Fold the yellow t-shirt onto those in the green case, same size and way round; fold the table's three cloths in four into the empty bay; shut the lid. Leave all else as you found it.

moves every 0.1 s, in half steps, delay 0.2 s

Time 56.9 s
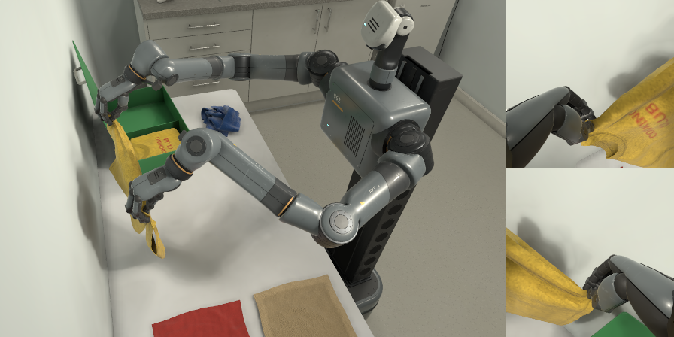C545 R410682479482598491412480458000t515551618i524558624m506561625r487552621e502675551 L450682396482598491588520542000t515454620i524442625m506442624r487449621e560679384

hold
R500500500
hold
hold
L500500500
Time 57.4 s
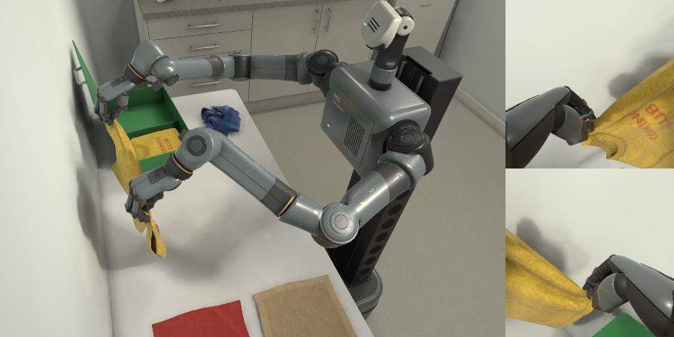C545 R410682479481598491412479458000t515551618i524558624m506561625r487552621e502675551 L450682396481598491588521542000t515454620i524442625m506442624r487449621e560679384

hold
hold
hold
hold
hold
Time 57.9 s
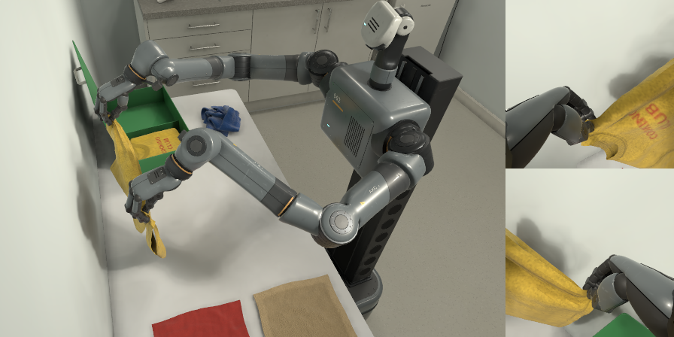C545 R410682479481598491412479458000t515551618i524558624m506561625r487552621e502675550 L450682396481598491588521542000t515454620i524442625m506442624r487449621e560679384

hold
hold
hold
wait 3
R502508501 L502508501e504498495
R503520503 L506520502
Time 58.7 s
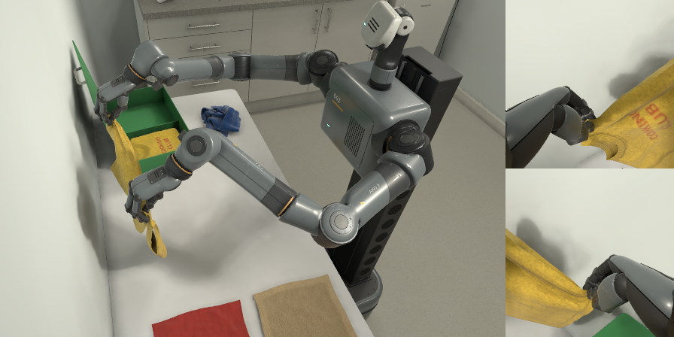C545 R410682479481598491412479458000t515551618i524558624m506561625r487552621e502675550 L450682396481598491588521542000t515454620i524442625m506442624r487449621e560679384

R507532504 L510532503
R511540505 L513540504
R517544507500498500500 L519544508500498500500
R522542509 L526542510
R528536511499498502500 L535536515500498500500
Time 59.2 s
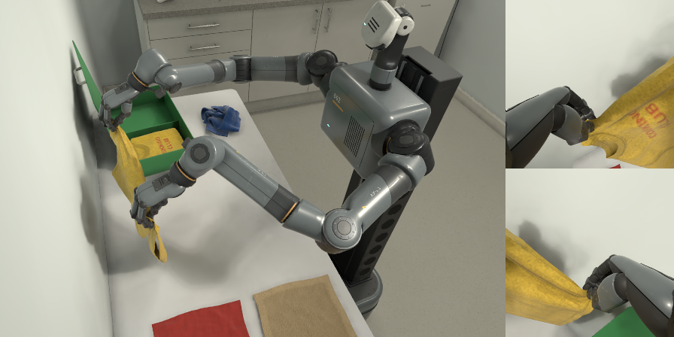C545 R412690480481598491412479458000t515551618i524558624m506561625r487552621e503679553 L452690397481598491588521542000t515454620i524442625m506442624r487449621e562682383

R536530513499496502500 L543532515499496502500
R541526515498496501500 L549526517
R543524517 L552524520498498501500
R545524516499496502500e526510546 L554524521498496501500e534522483
R547524517499496502500 L556526521499496502500e536520484
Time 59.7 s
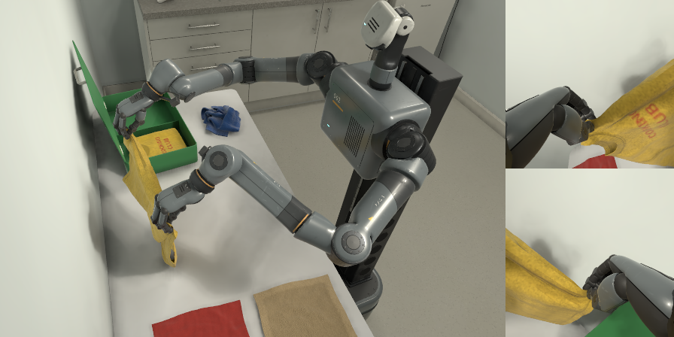C545 R420699483480597489413477456000t514551618i524557624m506561626r487552621e509685562 L463699401480597490587522544000t515454620i524442625m506442624r487449621e569690379

R545526516499496502500 L554526521m500518491
R541528515 L552528520499498502500
R538532514498498501500 L549530519498496501500
R538532514497496503500 L547532518498496501500
R538532514 L547532518499496502500
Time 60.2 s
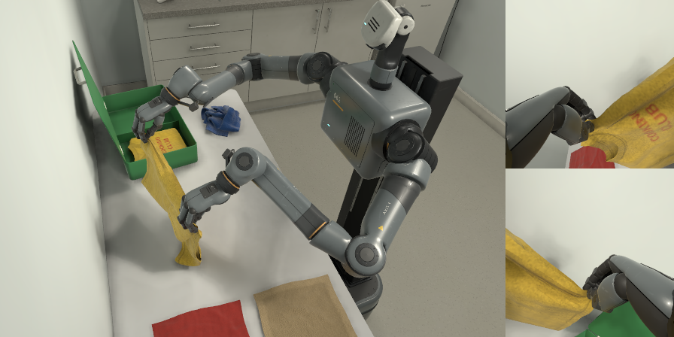C545 R432706487478597488415475453000t514551618i524557624m506561626r487552621e516688573 L477706406478597488585525546000t515454620i524442625m506442624r487449621e579696376

R538532514499496502500 L547534518499496502500
R536532511499496502500 L547534517498496501500
R536534511499496504500 L547536517498498501500e533516493
R536536513 L545534516499498502500e533514493
R536534513498498501500 L543534517499496502500e530516499
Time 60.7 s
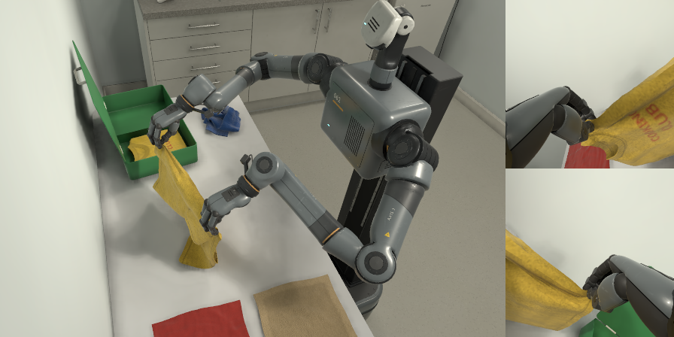C545 R442715491476596486417472451000t514551618i524557624m506561626r487552621e525691581 L489715411476596486583528549000t515453620i524442625m506442624r487449621e588703375

R533532510498496501500 L541532517498496501500
R527530508498496501500 L536530513498498501500
R519522508499498502500 L526522510499498502500
R513516504 L517514507
L509508505
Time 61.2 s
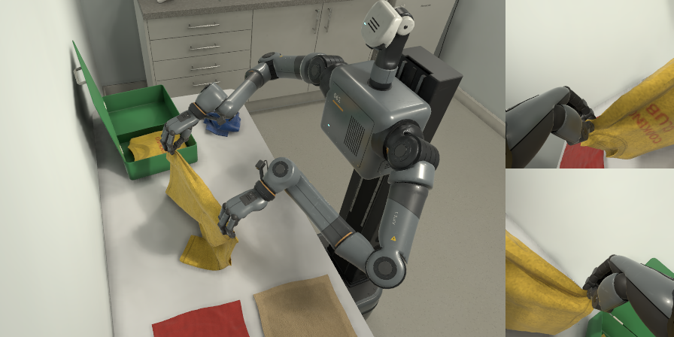C545 R450723493474595483419470449000t514551618i524557624m506561626r487552621e533695587 L500723415474595484581530551000t515453620i524442625m506442624r487449621e596707374

R502502501
hold
hold
hold
hold
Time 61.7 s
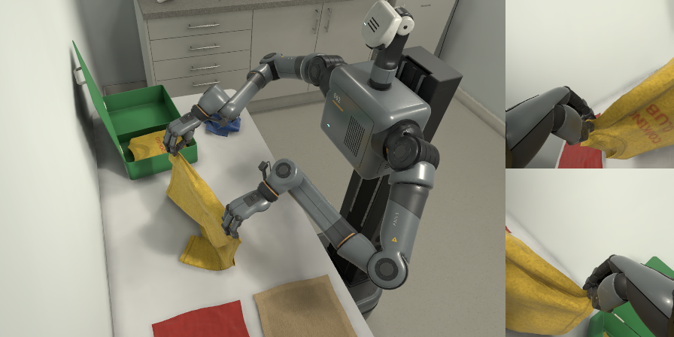C545 R451725494474595484420469449000t514551618i524557624m506561626r487552621e535696588 L501725416474595484580530551000t515453620i524442625m506442624r487449621e598708375

hold
hold
hold
hold
hold
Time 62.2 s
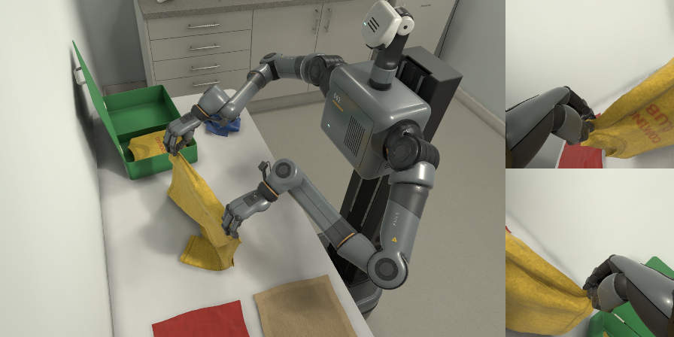C545 R451725494474595484420469449000t514551618i524558624m506561626r487552621e535695588 L501725416474595484580530551000t515453620i524442625m506442624r487449621e598708375

R506504502 L506504502
R511510505 L513510504
R520516508499498502500 L523516507498498501500
R527520508 L530520511
R532526512 L535526515
R534530512498498499500 L540530514500498500500e525508499
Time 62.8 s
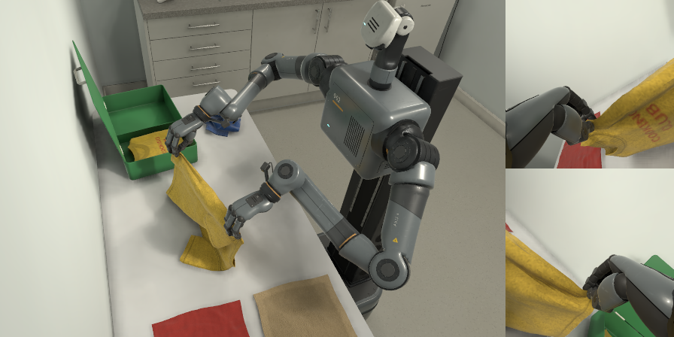C545 R454727495474595484420469449000t514551618i524558624m506561626r487552621e537696589 L504727417474595483580531551000t515453620i524442625m506442624r487449621e599709375

R534532512 L540532514e525506499
R534532512500498500500 L539532516500498500500
R534532511499498502500 L539532516
R534532511 L540534514500498500500
R534534512500498500500 L540534514
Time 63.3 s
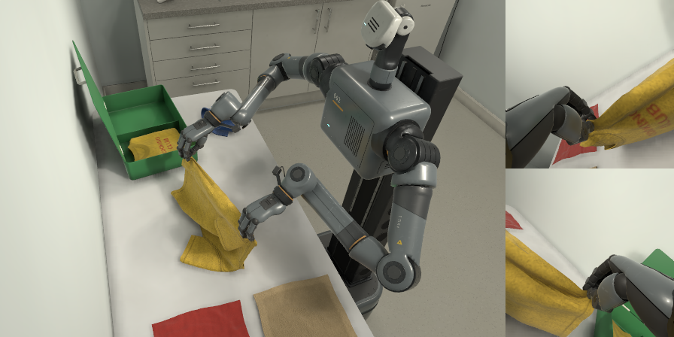C545 R462735498474595482421468448000t514551618i524558624m506561626r487552621e546699593 L514734421474595482579532552000t515453620i524442625m506442624r487449621e606712376

R532534512 L539532516499498502500
R532534512500498500500 L539534516e524506503
R533534510499496502500 L538536514500498500500
R533534510 L538534512500498500500
R531536509 L538536514500498500500
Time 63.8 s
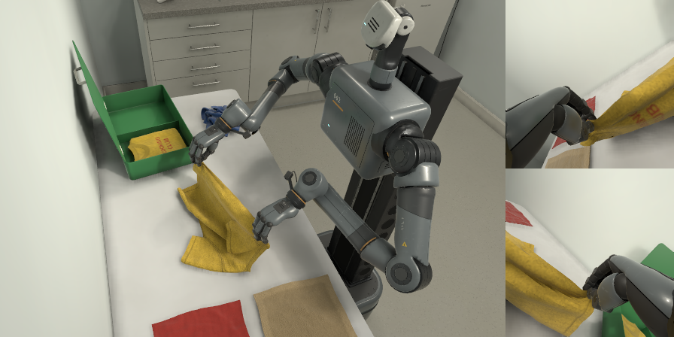C545 R471744501473595482422468447000t514551618i524558624m506561626r487552621e556702595 L524744425473594482578533553000t515453620i524442625m506442624r487449621e614715377

R531536509498498499500e537508503 L538536514500498500500
R531536509e537506503 L538536514500498500500
R531538509500498500500r500499500e539510502 L538536512498498499500
R533538510499498502500e543514496 L536536513498498501500
R533538510 L536538513499498502500
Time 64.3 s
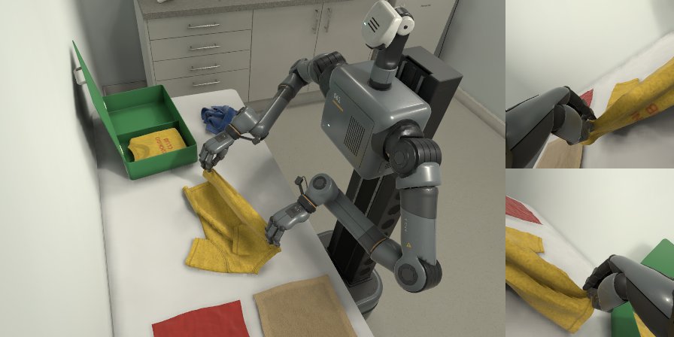C545 R480753503473594480423466445000t514551618i524558624m506561626r487552621e567705596 L534753428473594481577533555000t515453620i524442625m506442624r487449621e621716379

R531536509500498500500 L538538514500498500500
R531536509m500479489 L538536512500498500500e517504507
R531538509500498500500 L534536511500498500500e515504507
R527534508500498500500 L531534509e514504509
R523528507500498500500 L528530511501498498500e514504509
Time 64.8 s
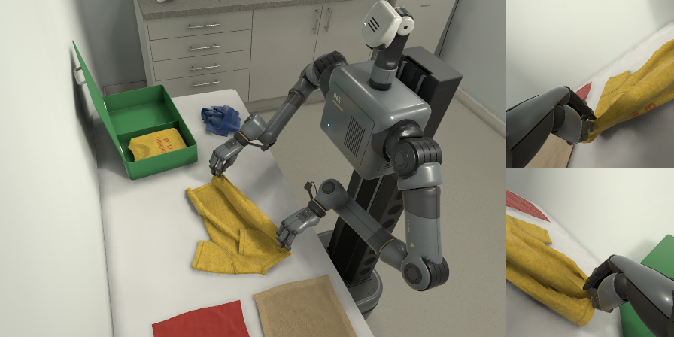C545 R488763506473594480425466444000t514551618i524558624m506561626r487551621e578709595 L544763432473594479575534556000t515453620i524442625m506442624r487449621e626718381

R519522506 L522522509e510504507
R511516504 L515516507
R505508504 L506508502
hold
R500500500
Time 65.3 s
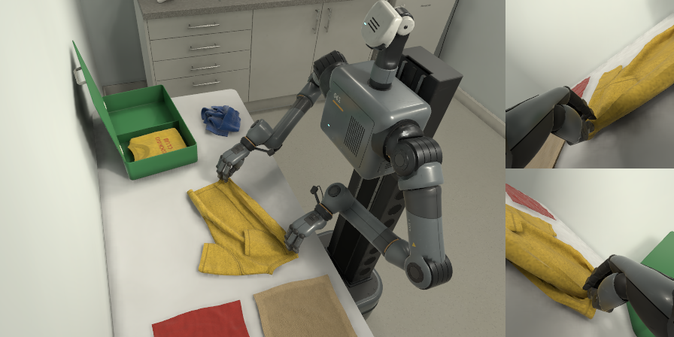C545 R494770507473594479425466443000t514552618i524557624m506561626r487551621e585711592 L550770434473594479575534557000t515453620i524442625m506442624r487449621e629719383

hold
R500500500
R503498503 L502498501
R506498506501502498500 L502498501500502500500
R512496508501504496500 L502498501502504499500
R517494512503506497500 L502496499503506497500
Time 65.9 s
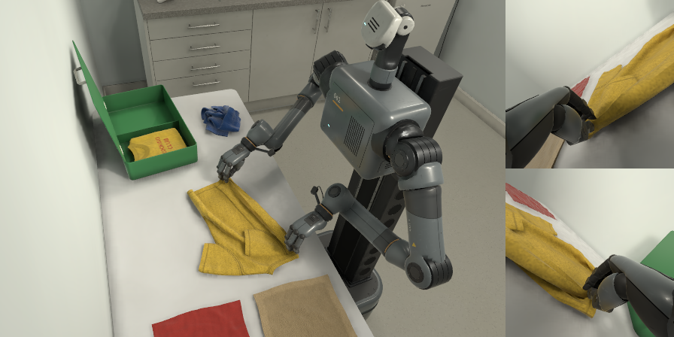C545 R495770508473594479425466443000t514552618i524557624m506561626r487551621e586710593 L551770434473594479575534557000t515453620i524442625m506442624r487449621e630719383

R523494513504506495500 L504496499504506495500
R525496514504506495500 L504496501504508495500
R524498516504508495500 L504496501504508495500
R526498516504508495500 L506498502504508495500
R527498515504508495500 L506498502504506495500
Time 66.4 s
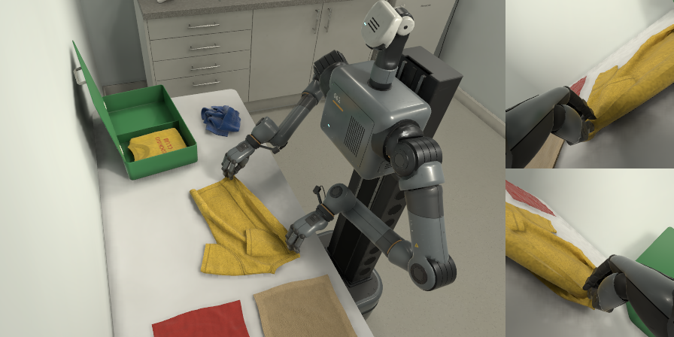C545 R500769511476595483421470446000t514552618i524557624m506561626r487551621e591708594 L551770434475595483579530554000t515453620i524442625m506442624r487449621e630717381

R527500515504508495500m500478489 L506500500504508495500
R527502515503508497500 L506500502501508496500
R525502514503508497500i498470483 L506502502501508496500
R525504514501508496500t511533474 L506504502503508497500
R527506515501508496500 L506504502503508497500
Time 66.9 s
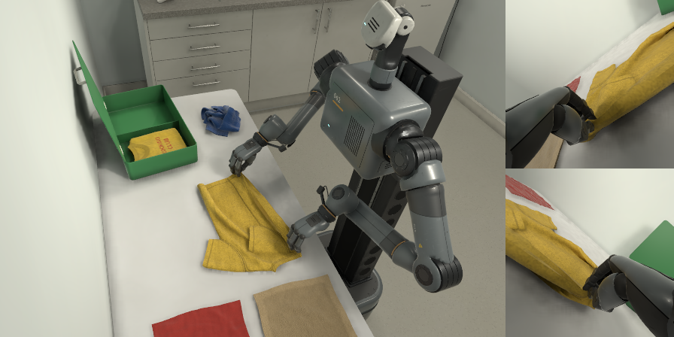C545 R507769515478597488416475451000t514553617i524556624m506562626r487551621e599705593 L553769435479597487584525549000t515453620i524442625m506442624r487449621e631713378

R525506514503506497500 L506504502501506496500
R520504510503506497500 L506504502501506498500
R515504507t511533474m500477488 L506504502501506498500
R511504505501504498500
hold
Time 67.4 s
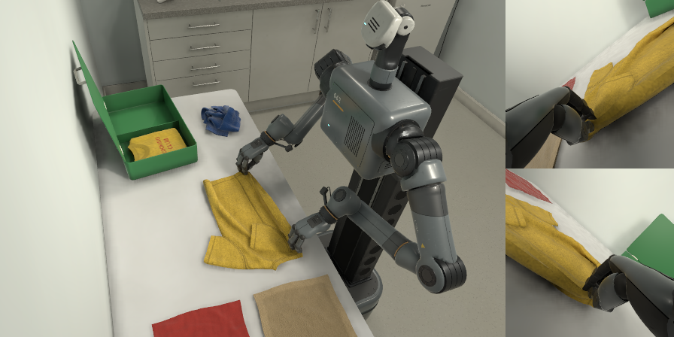C545 R513770519481598491412479457000t514553617i524556624m506562627r487551621e607703591 L554770436481598490587522543000t515453620i524442625m506441624r487449621e632711376

R502500501500500500500
hold
hold
Rr500499500
Ri498476485
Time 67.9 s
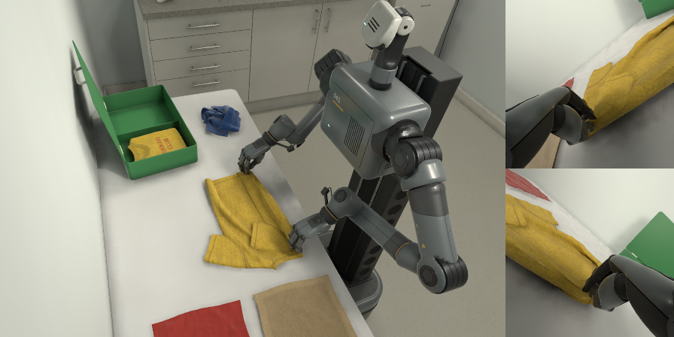C545 R515771519481598491412479458000t513555616i524553623m506563627r487551621e609703590 L555771436481598491588521542000t515453620i524442625m506441624r487449621e632710376

Rm500475487
hold
hold
Rt512531476i498479487
hold
Ri499488492
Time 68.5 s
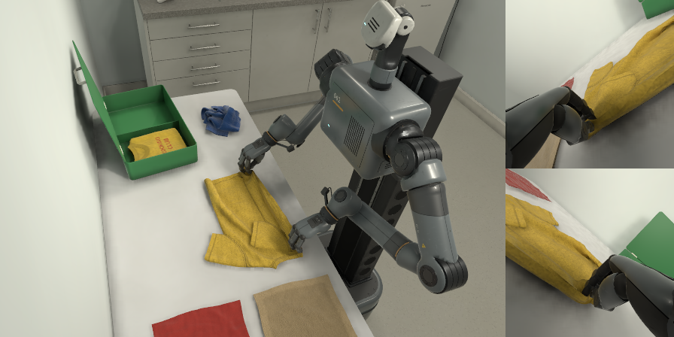C545 R515771519481598491412479458000t512556616i524546621m506564627r487551621e609703590 L555771436481598491588521542000t515453620i524442625m506441624r487449621e632710376

Ri499488492
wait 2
Rt511528479i499489493m500475488 Lt510461472i498530483m500517492r500499500
Rt508512492i500500499m500484492r499506500 L502502501t507476486i499519491m500509495r499494500
R501502502t502485504i502518505m500497495r499509500 Lt503504500i500500498m500496499r499487500
Rt500469507i502525506m500505497r499513500 Lt502522503i501489500m500489500r499484500
Rt500465508i502527506m500506498r499514500 Lt502525503i501487500m500489500r499489500
Rt503466507 Lt501520503i501489501r499494500
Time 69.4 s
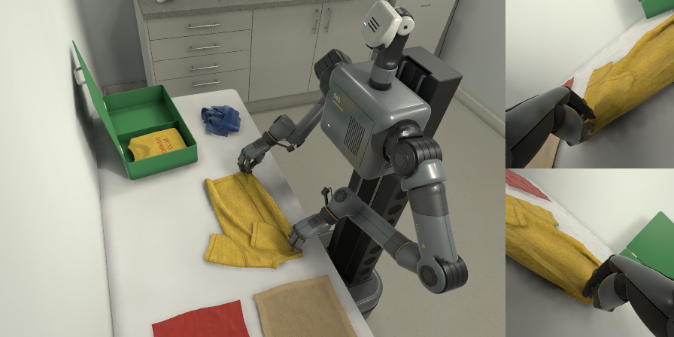C545 R515771520481598491412479458000t513554616i524547619m506565626r487557621e610703590 L555771436481598491588521542000t515456620i525441624m506439624r486439621e632710376

Rt505489502i501506501m500502500 Lt500507501i500496500m500498500
Rt503500500 Lt500500501
Lt500498500i500501500
hold
R502500501t500501500 L502500501
hold
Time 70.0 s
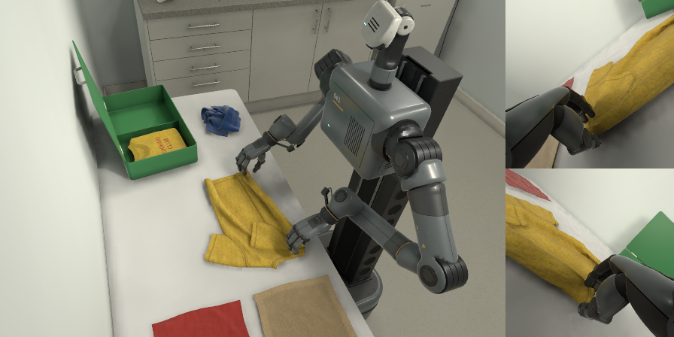C545 R515771520481598491412479458031t517523624i526570625m506570625r485569621e610703590 L555771436481598491588521542030t517476624i526430624m506430624r485431621e632710376

R502500501 L502500501
R502502501 L502500501
R502502501 L502502501
L502502501
R502500501
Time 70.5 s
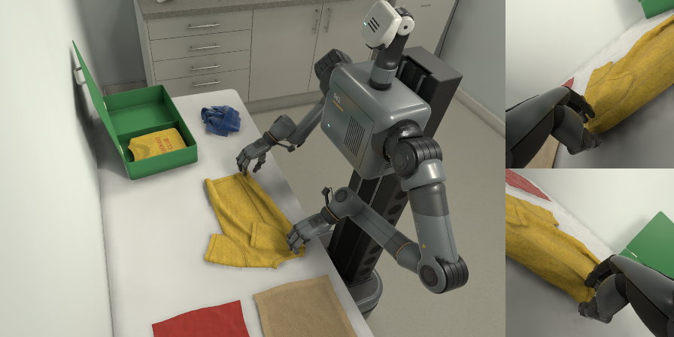C545 R516771520481598491412479458030t517524624i526570625m506570625r485569621e610702590 L556771436481598491588521542029t517476624i526430624m506430624r485431621e633710376

hold
hold
hold
R500488500501500498500t500499500i500501500r500501500 L500486500502500499500t500501500i500499500m500499500r500499500
R498472499501500496500t500498500i500502500m500502500r500503500 L500472500503500497500t500503500i500498500m500498500r500497500e495490490
R499456498502500494500 L498458499502500494500e491486487
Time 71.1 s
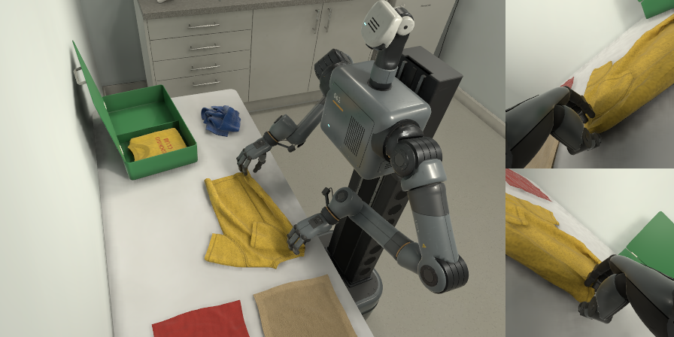C545 R516771520481598491412479458030t517524624i526570625m506570625r485569621e611702590 L556771436481598491588521542029t517476624i526430624m506430624r485431621e633710376

R497448497504500493500t500498500i500502500m500503500r500503500 L494448498502500492500t500503500i500497500m500497500r500497500
R492458498504500493500t500498500i500502500 L492456498502500492500i500498500
R493474496502500494500e451478531 L492472500502502494500
R493480496502500494500e401442556 L490478499503502497500e521510513
R488482492501502496500t500499500i500501500m500501500r500501500e347406564 L480480496501502496500t500501500i500499500r500499500e537526528
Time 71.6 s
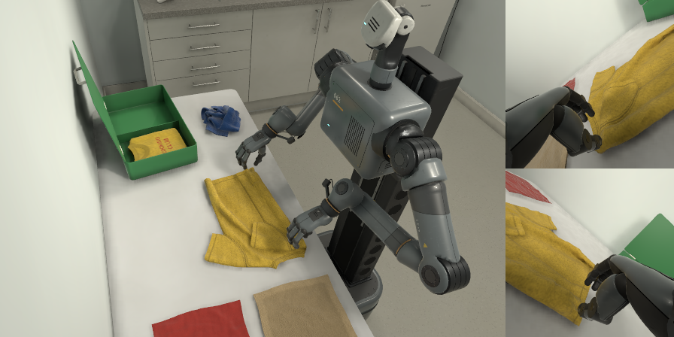C545 R515761520486599494411485457035t517521624i526572625m506573625r485573621e604697596 L555761436486599493589515543036t517480624i526427625m506427624r485427621e631707373

R473482485501502496500e309388542 L462480495502502494500e513530527
R457484483502502494500t500498500i500501500m500501500r500501500e319398510 L440478490502502494500t500501500i500499500m500499500r500499500e473526513
R443484481504504493500i500501500e376446489 L422480487501502496500t500501500e444522504
R438486477504504495500i500501500m500501500r500501500e426496484 L414484486501504496500t500502500i500499500m500498500r500499500e432518502
R441488474502504494500i500501500 L412486488503504497500t500501500e428514503
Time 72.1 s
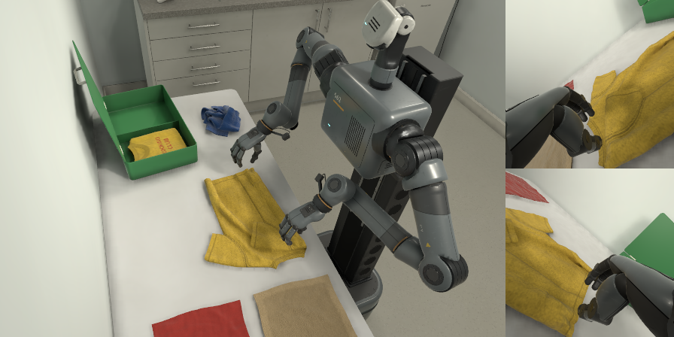C545 R510756517490599495410489458038t516520624i526574625m506574625r485574621e566675607 L547755435491599496591510541038t517481624i526426625m506426624r485426621e633713377

R444492477502504494500t500499500i500501500m500501500r500502500 L413488490503502497500t500501500i500499500r500498500e430510504
R450496480i500501500m500501500 L419494490501502496500t500501500i500499500
R454498480501500496500t500498500i500501500m500502500 L422500489501502496500t500502500i500499500m500499500
R460502481i500501500m500501500 L428506489i500499500
R462504482502500499500i500501500m500501500r500501500 L430508491501500498500i500499500m500499500r500499500
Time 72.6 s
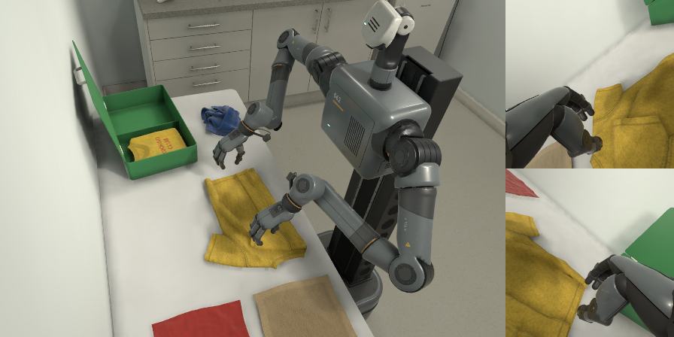C545 R494754511495600498408494462041t516518624i526575625m506576625r485576621e551679602 L524752432495600498592505539041t517482624i526425625m506424624r485424621e614716379

R465510485502500499500i500501500 L431512492501500498500i500499500e449500510
R465512485501500498500t501499500i500501500m500501500r500501500 L430518491502500499500t500501500i500499500m500499500r500499500e449498510
R465516485501500498500i500501500 L430522491502500499500i500499500
R467518486501500498500t500499500i500501500m500501500r500501500 L433524492501500498500t500501500i500499500m500499500r500499500
R474520490501500498500t500499500i500501500 L440524492501500498500i500499500
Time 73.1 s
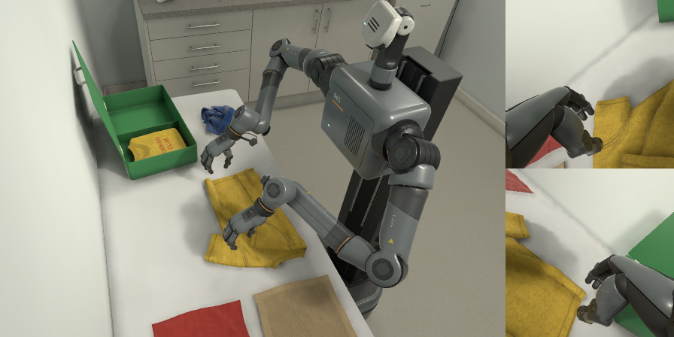C545 R484756507498600499408498462044t517517624i526577625m506577625r485577621e544687597 L505755429498600499592502538044t517484624i526423625m506423624r485423621e600717382

R480518492501500498500 L450524493
R485514493 L463518497
R490508497 L478512497500500500500
R496504499 L490504499
hold
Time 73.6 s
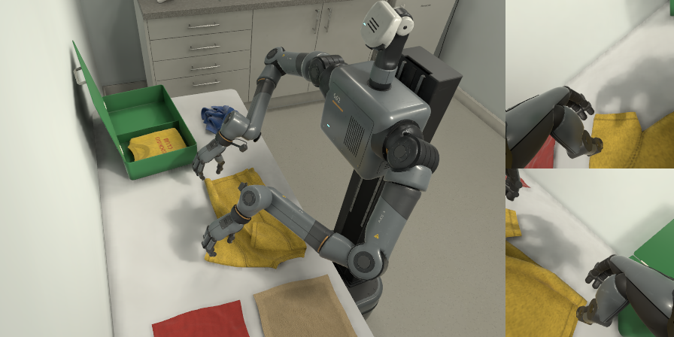C545 R477760504500600500408500461046t517516624i526578625m506578625r485578621e540693593 L491762428500600500592500538046t517484624i526422625m506422624r485422621e590717386

hold
R502520501 L502520501
R502540501 L502538501
R502548501 L499542502
R502540501 L499534504e501502504
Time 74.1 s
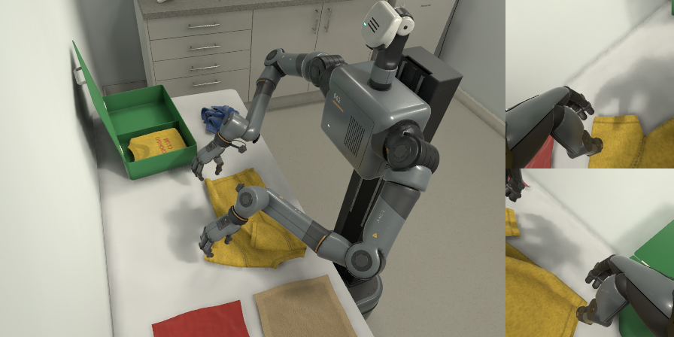C545 R477762504500600500408500461046t517516624i526578625m506578625r485578621e540695592 L489763427500600500592500538046t517484624i526422625m506422624r485422621e589718387

R502534501 L499530502
R502530501 L500524500
R502524501 L502522501
R500518500 L500516500
R500510500 L500510500
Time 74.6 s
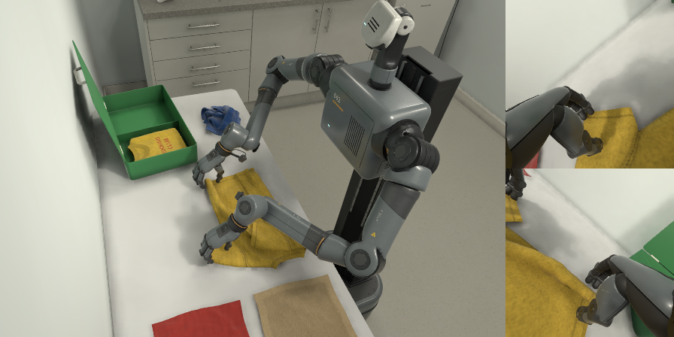C545 R477773504500600500408500461046t517516624i526578625m506578625r485578621e542701590 L489773428500600500592500538046t517484624i526422625m506422624r485422621e589719389

R500508500 L502508499
hold
L500508500
hold
Lm500499501
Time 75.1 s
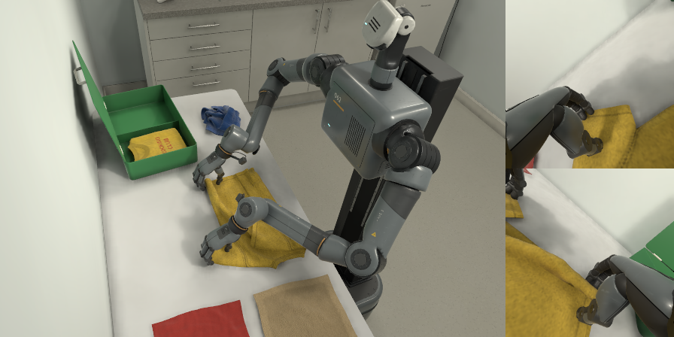C545 R477775504500600500408500461047t516515623i526578625m506578625r485578621e543702589 L489774428499600500592501538046t517484623i526422624m506422624r485422621e590720390

Rt501502500i500498500m500498500r500498500 Lt500498500i500502500m500502500r500502500
Rt501507500i500496500r501494500 Lt501491499i500504500r500505500
Rt500502500i500498500r500498500 Lt502481497i499510499m500505499r500505500
Rt501509499i500496499m500497499r500495500 Lt502473494i499515498m500507499r500504500
Rt500502500i500498500m500497500r500499500 Li499514497m500508498r500505500
Rt501503500m500499500r500496500 Lt501490497i499508498m500506499r501506500
Rt501512498i500494499m500497499r500496500 Lt500502501i500502500m500504500r501507500
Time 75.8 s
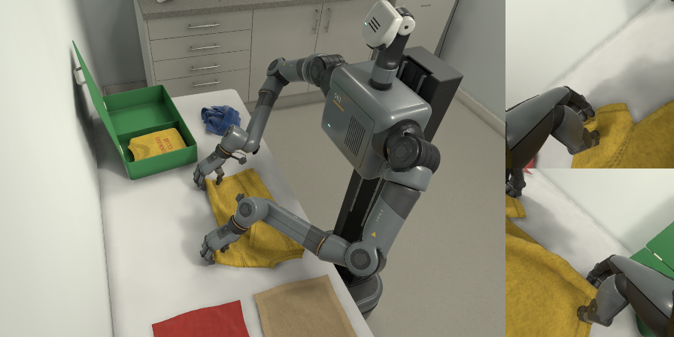C545 R477775504500600500408500461041t516518623i526574624m506576624r485574621e542702589 L489774428499600500592501538021t518467621i526432623m506427624r485427621e590720390

Rt502522495i499488497m500494498 Lt499507503i500498501m500502501r500506500
Rt502525494i499486497m500493498r500497500 Lt499507503i500498502
Rt502518495i499489498m500493499r500497500 Lt499507503i500496502m500499502r500500499
Rt501506499i500495500m500495500r500495500 Lt499510502i501493502m500497501r500496500
Rt500498502i500499501m500497501r500494500 Lt499512502i501491502m500495501r499493500
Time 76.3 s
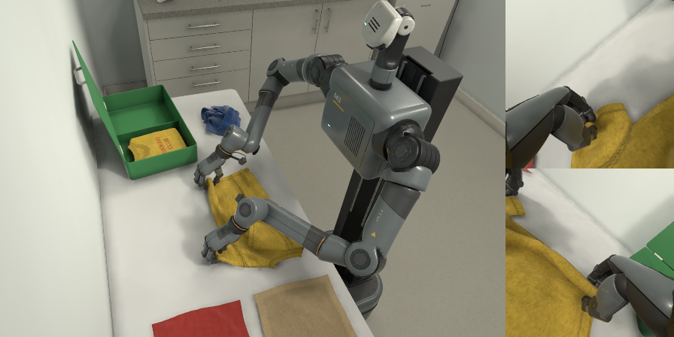C545 R477776504500600500408500461011t518538619i525562622m506569623r486568621e543702589 L489775428500600500592500538010t518463621i525439622m506434623r486436621e590720390

Rt499495503r500495500 Lt500511502i501492502
Rt499495503i500500501m500499501r500495500 L501508498t500509501i501492501m500496501
Rt499495502m500499501 Lt500507501
Rt499495502m500498501r500497500 Li501494501m500498501
Lt500501501i500499501m500501501r500503500
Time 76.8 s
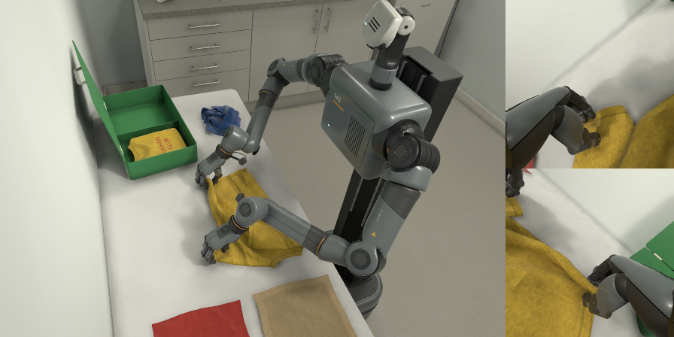C545 R477776504499600500408499461006t518539621i525560623m506564624r486561621e543702589 L489774428499600500592501538027t517475623i525432624m506430624r485429621e590720390

Rt500494502i500502501m500501500r500501500 Lt500495499i500501500m500501500r500505500
Rt500491502i501505501m500504500r499506500 Lt501484497i499507499m500504499
Rt499489502i501507501m500505500r499509500 Lt502475493i499512497m500506498r500504500
Rt499489502i501507500m500504500r499508500 Lt502478493i499512497m500507498
Rt499489501i500504500 Lt501490496m500505499r500504500
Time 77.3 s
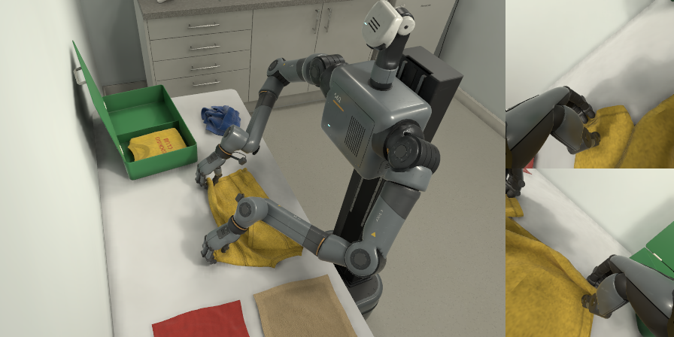C545 R477775504499600500408499461011t518536622i525562625m506564624r486560621e543702589 L489774428499600500592501538022t517471623i525432624m506431624r486433621e590720390

Rt499490501 Lt500501501i500502500r500504500
Rt500491501 Lt500505502i500500501m500500501
Rt500498501i500497500m500498500r500497500 Lt500505502r500502500
Rt501505500i500497499m500499500r501494500 Lt499506502i500498501m500498501r500499500
Rt500500501i500498500m500498500r500498500 Lt499509503i500496502r500497500
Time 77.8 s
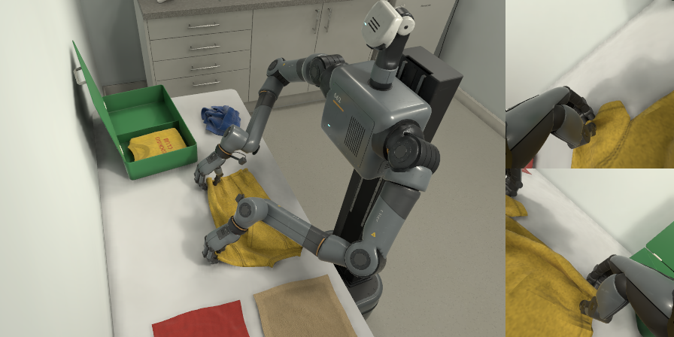C545 R477775503500600500408499461025t517526623i525568625m506568624r486568621e543702589 L489775428500600500592501538001t518457620i525440623m506438623r486439621e590720390

Rt500504500i500497500r500497499 Lt499511503i500495502m500497502r500495500
Rt501513497i499492498m500496499r500497500 Lt500506502i500497501m500500501r500499500
Rt500502500i500498500m500497500r500499500 Lt500495499i500501500r500504500
Rt501506498i500497499r500496500 Lt501486496i500505498m500503499
Rt501512496i499493498m500496499 Lt502483495i499507498m500504499r500504500
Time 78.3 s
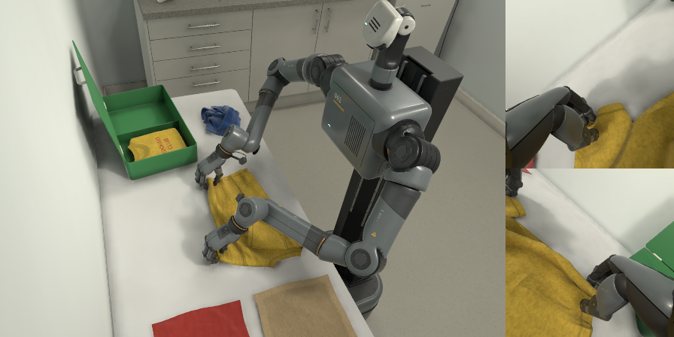C545 R478775504500600500408500461016t517532623i525562624m506565624r486563621e543702589 L489774428499600500592501538013t517468623i525439624m506436624r486435621e590720390

Rt502520493i499488496m500494498 Lt502486495i499507498m500504499
Rm500494498r500498500 Lt502486494i499508498m500504499r500502500
Ri499491497r500498500 Lt502485494i499509497r500502500
Rt502514494i499489496m500496498r500497500 Li499510497m500503499r500502500
Rm500495499 Lt503485493m500503499r500502500
